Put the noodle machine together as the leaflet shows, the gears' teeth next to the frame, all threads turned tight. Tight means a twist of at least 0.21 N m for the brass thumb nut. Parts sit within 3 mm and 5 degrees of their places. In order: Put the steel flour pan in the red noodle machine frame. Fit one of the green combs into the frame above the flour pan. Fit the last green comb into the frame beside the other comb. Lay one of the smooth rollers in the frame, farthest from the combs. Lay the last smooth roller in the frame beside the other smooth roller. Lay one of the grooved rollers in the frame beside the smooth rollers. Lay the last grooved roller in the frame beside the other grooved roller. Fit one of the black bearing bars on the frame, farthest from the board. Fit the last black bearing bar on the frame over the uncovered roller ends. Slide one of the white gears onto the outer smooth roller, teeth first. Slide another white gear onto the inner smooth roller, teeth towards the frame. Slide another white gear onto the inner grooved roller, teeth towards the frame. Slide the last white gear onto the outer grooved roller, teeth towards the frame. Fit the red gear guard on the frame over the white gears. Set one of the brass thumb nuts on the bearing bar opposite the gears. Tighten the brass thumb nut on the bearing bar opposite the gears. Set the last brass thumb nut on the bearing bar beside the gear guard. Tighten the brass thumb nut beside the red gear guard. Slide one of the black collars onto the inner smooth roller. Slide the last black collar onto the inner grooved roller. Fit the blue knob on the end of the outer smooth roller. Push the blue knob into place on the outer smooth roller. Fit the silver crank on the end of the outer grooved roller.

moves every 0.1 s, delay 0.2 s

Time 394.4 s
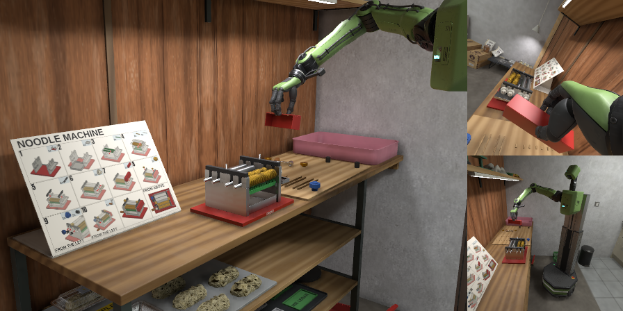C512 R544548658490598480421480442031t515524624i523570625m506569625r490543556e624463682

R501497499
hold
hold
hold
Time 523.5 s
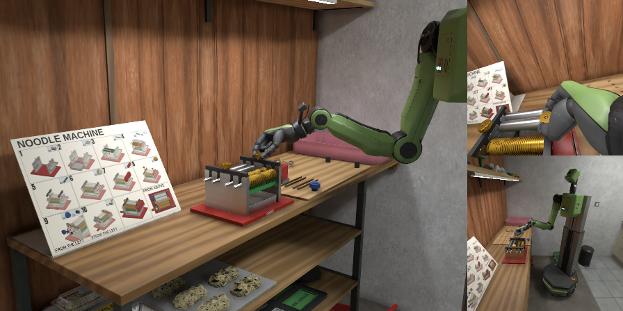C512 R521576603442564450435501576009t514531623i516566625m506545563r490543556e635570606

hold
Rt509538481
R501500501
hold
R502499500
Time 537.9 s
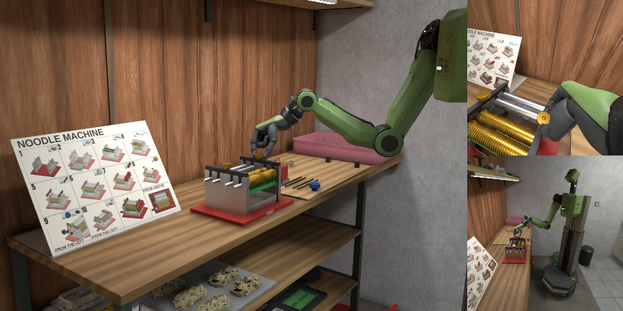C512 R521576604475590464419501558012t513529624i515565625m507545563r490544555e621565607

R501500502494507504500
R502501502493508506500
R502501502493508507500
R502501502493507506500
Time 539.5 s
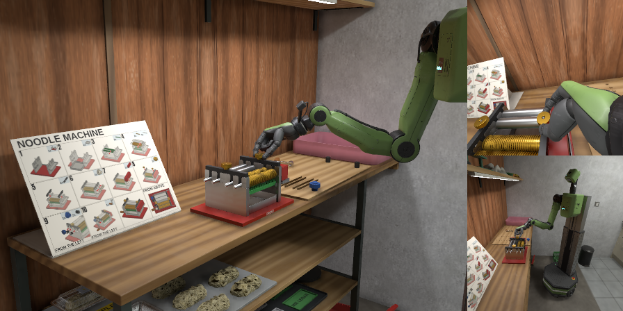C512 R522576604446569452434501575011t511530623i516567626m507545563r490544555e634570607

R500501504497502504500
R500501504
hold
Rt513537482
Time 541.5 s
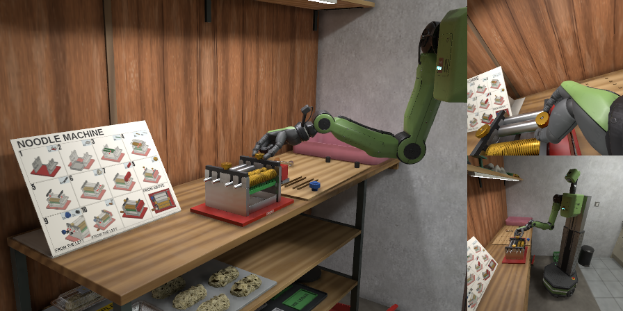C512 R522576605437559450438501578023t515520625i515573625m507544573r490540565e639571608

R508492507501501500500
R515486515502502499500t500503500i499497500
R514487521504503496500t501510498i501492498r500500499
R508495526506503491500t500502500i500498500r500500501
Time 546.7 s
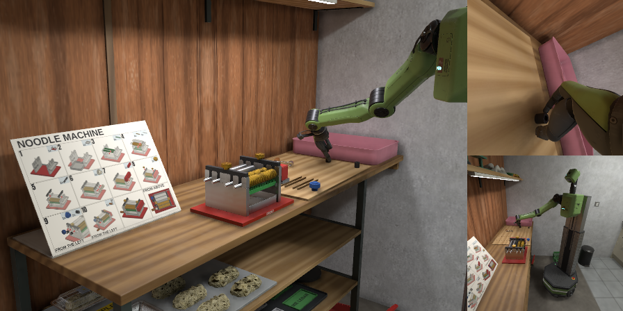C512 R602608732547588497505500600016t515525625i515569625m507544575r490540566e635541665

Rt500505500i501495500
Rt500503499i500497499
Rt501509497i501491497m500500498r500500498
Rt501516494i502485495m500500497r500500497
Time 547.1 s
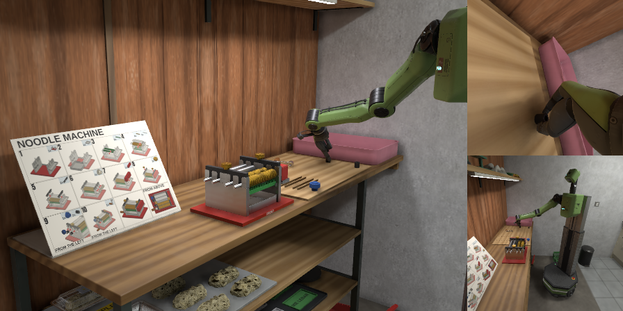C512 R602608732547588497505500600007t515531625i515564626m507544575r490540566e635541665

Rt502518494i503484495m500500497r500500497
Ri503483494m500500497r500500497
Rm500500497r500500497
Rm500500497r500500497
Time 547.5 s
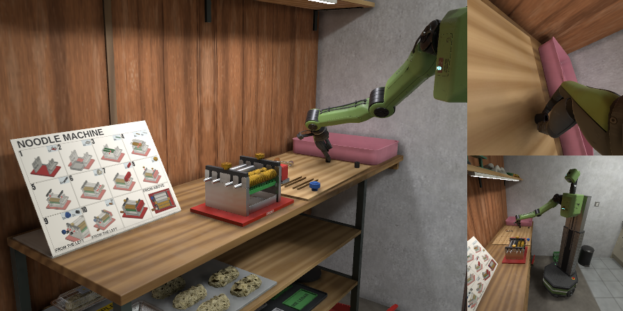C512 R602608732547588497505500600006t515533624i515563625m507544572r490540564e635541665

Rm500500497r500500497
hold
R500498500500501500500m500500497r500501497
R500488501500507500500
R500475502500514500500m500500497
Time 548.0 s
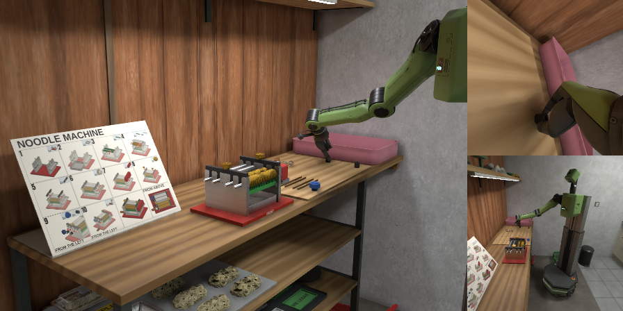C512 R602608732547588497505500600005t515533624i516563625m507544567r490540559e635541665

R500463502500519500500m500500497r500501499
R500456502500520500500
R501456501500518500500
R501460500500514500500m500501500r500501499
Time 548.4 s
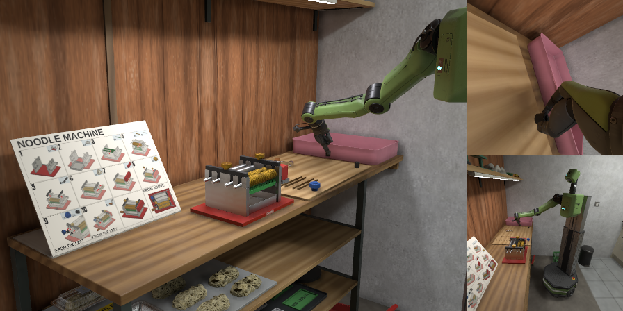C512 R602599732546588489523500597006t515533624i516563625m507544564r490541557e630537667

R501468500500510500500
R501476500500507500500
R501487499
hold
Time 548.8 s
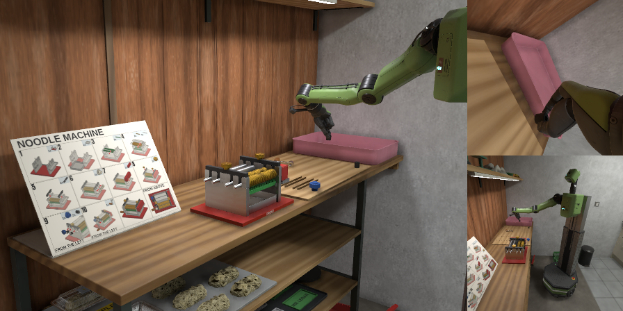C512 R602582732542589480543500590006t515533624i516563625m507545563r490543556e626529670

hold
R501500500
hold
hold
R500498499
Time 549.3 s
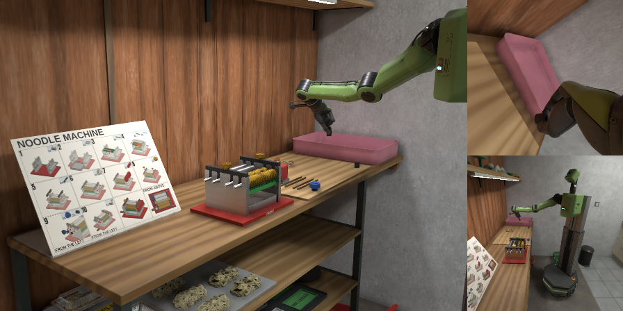C512 R602579732542588479546500589006t515533624i516563625m507545563r490543556e626528671

R500494499e500494500
R500487500e500487500
R500481500e500481500
R500476499e500479501
R500471499e501476501
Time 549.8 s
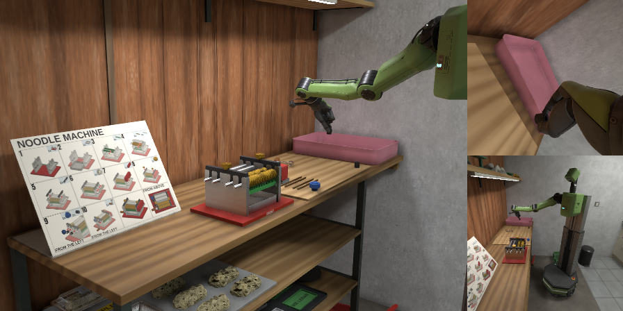C512 R602577732542588479546500589006t515533624i516563625m507545563r490543556e626525671

R501473500e501476501
R501477500e500477500
R500477499e500478500
R500477499e500478500
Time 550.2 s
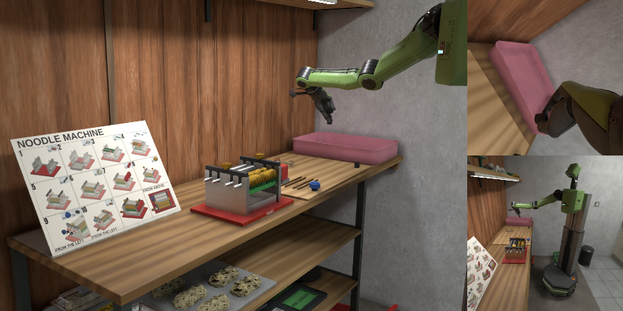C512 R602565732542588479546500589006t515533624i516563625m507545563r490543556e626515671

R500476499e500477500
R501477500e500478500
R501478500e500478500
R501478500e500478500
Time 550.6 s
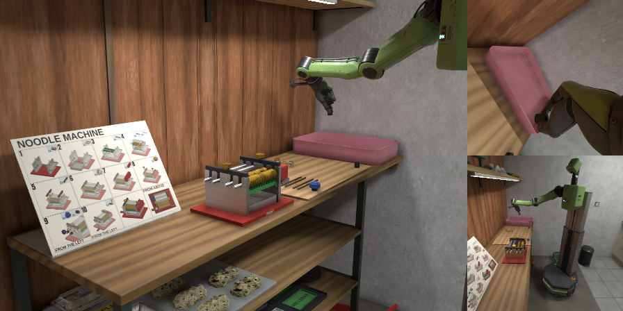C512 R602555732542588479546500589006t515533624i516563625m507545563r490543556e626505671

R500477499e500478500
R500477499e500478500
R500479499e500478500
R500484499e500480499
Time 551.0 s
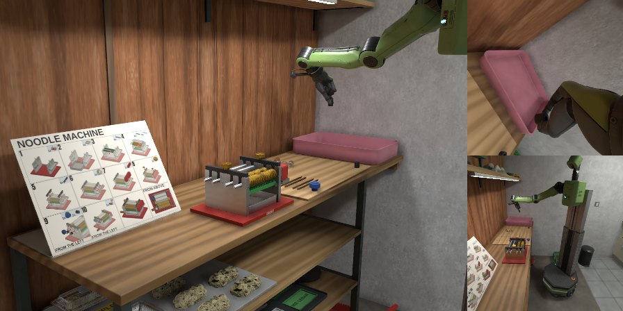C512 R602546732542588479546500589006t515533624i516563625m507545563r490543556e626496671

R500491499e500488499
hold
hold
Rt503517494
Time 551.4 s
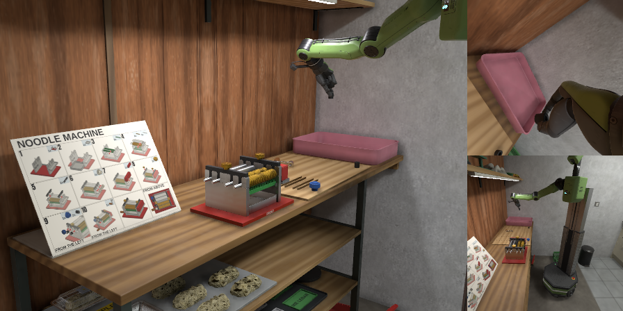C512 R602539732542588479546500589006t515533624i516563625m507545563r490543556e626488671

hold
hold
B500500501
B500500507
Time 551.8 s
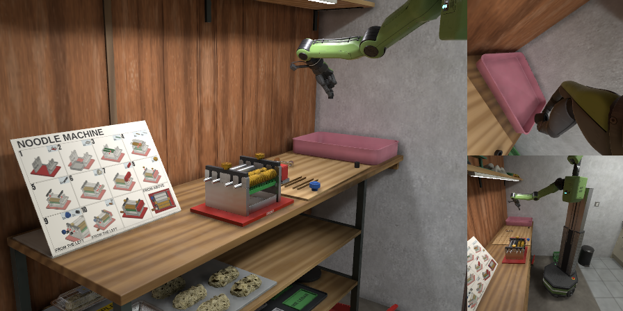C512 R602539732542588479546500589006t516533624i516563625m507545563r490543556e626488671

B500500517
B500500529
B500500538
R499499498 B500500547
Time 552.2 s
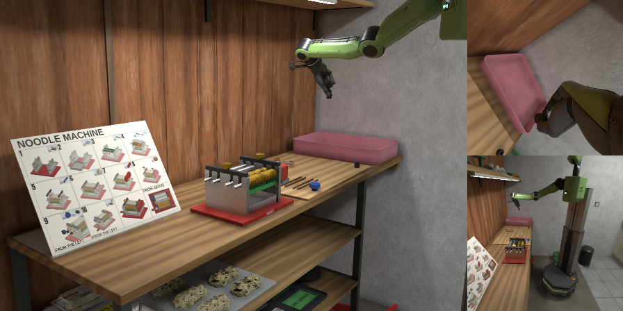C512 R598539731542588480544500590006t516533624i516563625m507545563r490543556e624488670

R499499498 B500500556
B500500564
B500500570
B500500574
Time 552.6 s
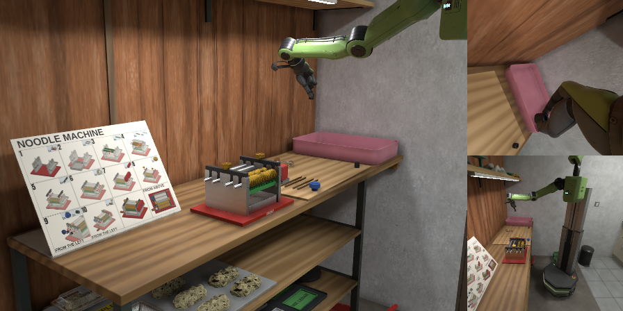C512 R580539722544588484534500594006t516533624i516563625m507545563r490543556e609488663

R499499499 B500500578
B500500581
R500499499 B500500583
B500500583
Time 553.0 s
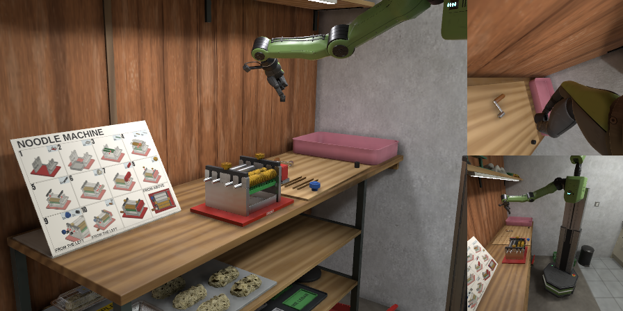C512 R544539695546588495510500599006t516533624i516563625m507545563r490543556e589488647

B500500582
B500500579
B500500575
B500500570
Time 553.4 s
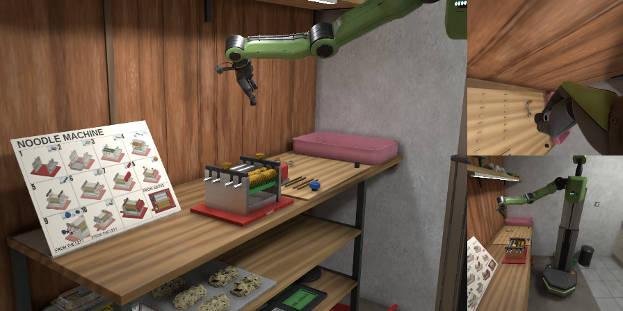C512 R518539664546588505489500599006t516533624i516563625m507545563r490543556e570488624

B500500564
B500500556
R500500501 B500500547
Rt501516494 B500500538
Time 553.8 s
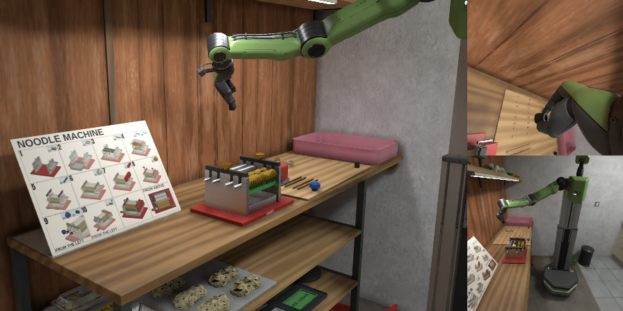C512 R497539625544588516466500594006t516533624i516563625m507545563r490543556e559488602

B500500528
R500500501 B500500518
B500500508
R500500502 B504500501
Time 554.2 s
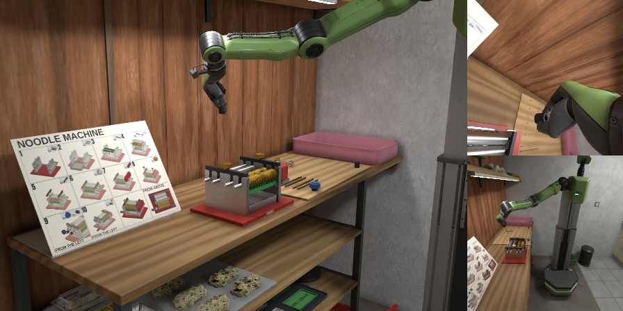C512 R491539604542588521455500589006t516533624i516563625m507545563r490543556e554488588

B512500499
B522500499
B531500499
B540500499
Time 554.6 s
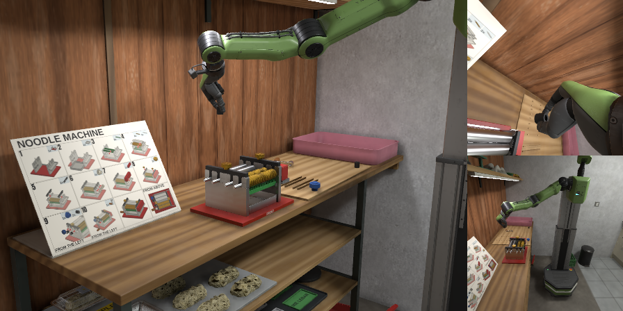C512 R489539601541589521454500589006t516533624i516563625m507545563r490543556e553488585

R499500497 B548500499
B555500499
B560500499
B564500499
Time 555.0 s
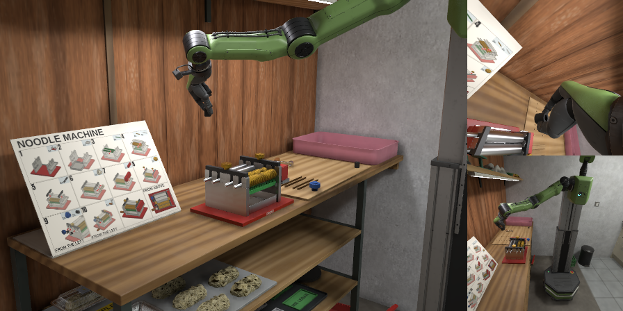C512 R479539588541588521454500589006t516533624i516563625m507545563r490543556e543488573

B568500499
B571500499
B571500499
B570500499
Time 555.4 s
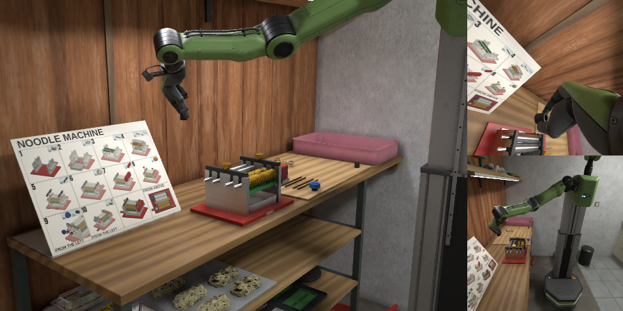C512 R465539570541588521454500589006t516533624i516563625m507545563r490543556e527488552

B569500499
B566500499
B561500499
B555500499
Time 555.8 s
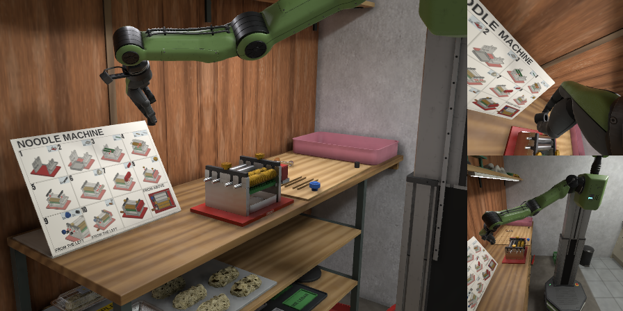C512 R444539544542588521454500589006t516533624i516563625m507545563r490543556e508488528

B549500499
B541500499
B532500500
B523500500
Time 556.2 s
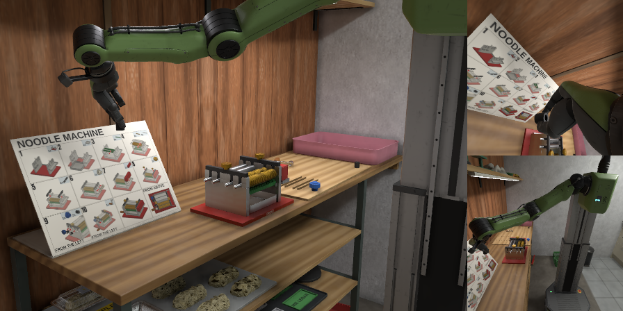C512 R429539526542588521455500589006t516533624i516563625m507545563r490543556e493488510

B514500500
hold
hold
Rt500516495
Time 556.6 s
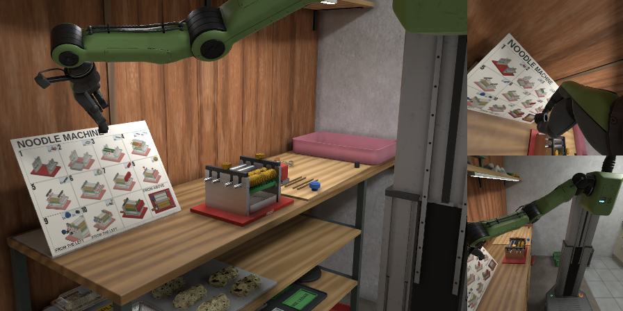C512 R423539517542588521455500589006t516533624i516563625m507545563r490543556e487488502

hold
hold
R507508501501494493500
R516517506503487485500
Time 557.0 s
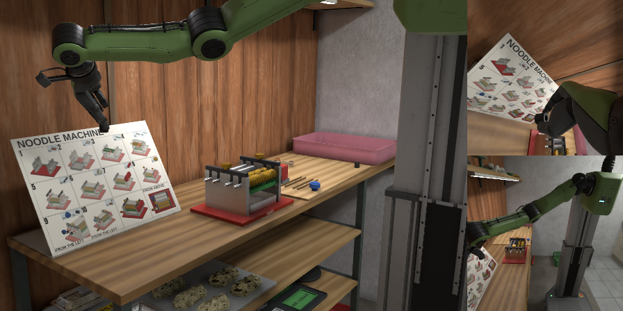C512 R423539518542588521455500589006t515533624i516563625m507545563r490543556e487488502

R525526511504481478500
R530530514504478473500
R537534518504474466500
R542535522504472461500
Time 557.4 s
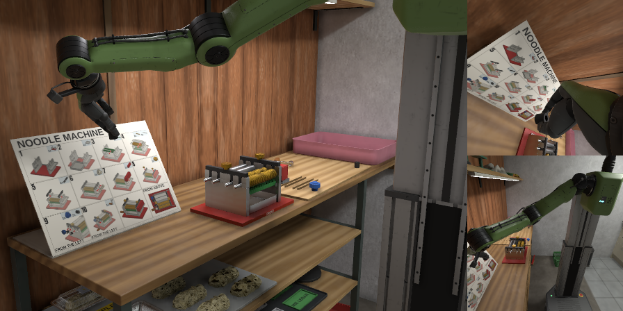C512 R428543520551581529444505583006t515533624i516562625m507545563r490543556e489492503

R546534527504472458500t503517495
R548531530504473457500
R549528533503474455500
R548524534502475455500
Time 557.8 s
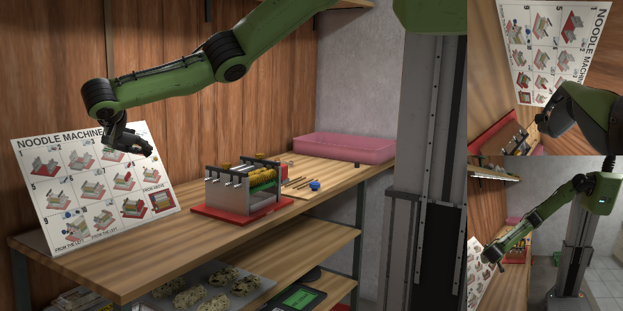C512 R447558531568541560427540555006t515533624i516563625m507545563r490543556e498501508

R543520533502478458500
R540516531501482461500
R534512527501486466500
R528509523500488472500
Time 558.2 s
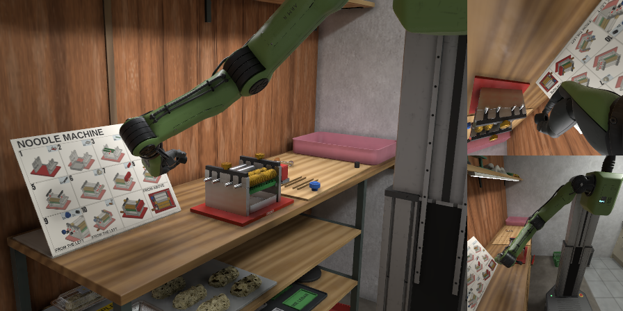C512 R466566546554498584450579534006t516533624i516563625m507545563r490543556e509509516

R521506518500491478500
R516504513500494484500
R509502507500497491500
R503501502
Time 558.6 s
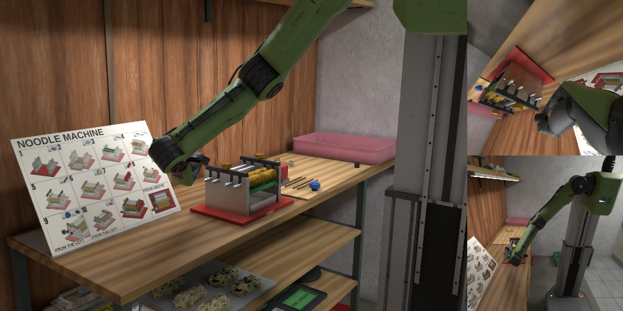C512 R478570557532478592482594529006t516533624i516563625m507545563r490543556e517511522

hold
hold
hold
hold
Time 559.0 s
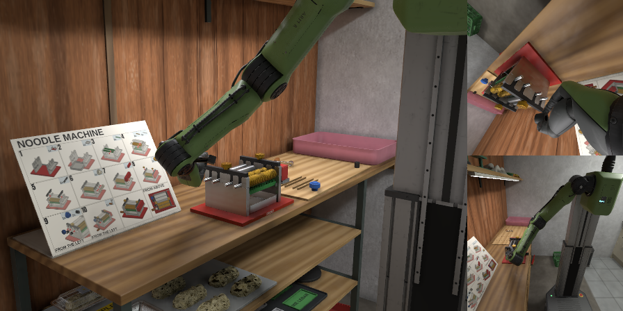C512 R480570559528475593489595529006t516533624i516563625m507545563r490543556e519512523

hold
R501512502497498500500
R501524504493496500500
R502531505491494500500
R502532505491494499500
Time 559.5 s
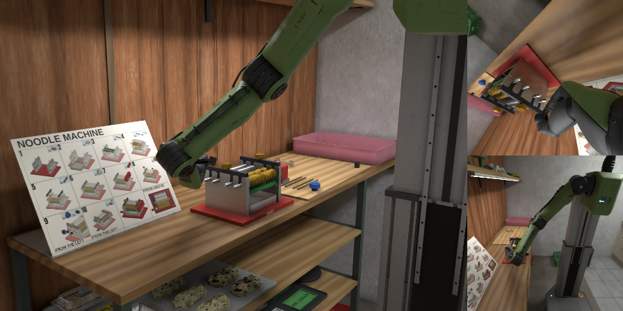C512 R480574559526478594488596525006t516533624i516563625m507545563r490543556e519512523

R502529504492494499500
R501523503493495499500
R501513502
R500505500
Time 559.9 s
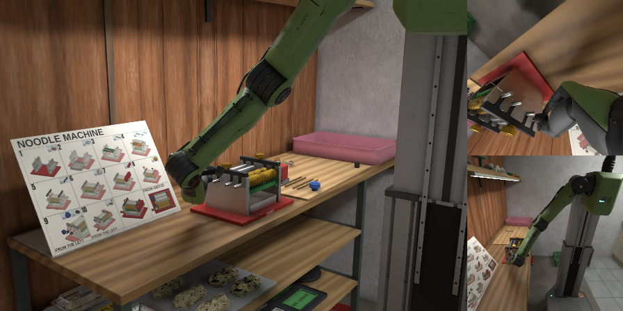C512 R480585561519489598488598514006t516533624i516563625m507545563r490543556e521515520

hold
hold
hold
hold
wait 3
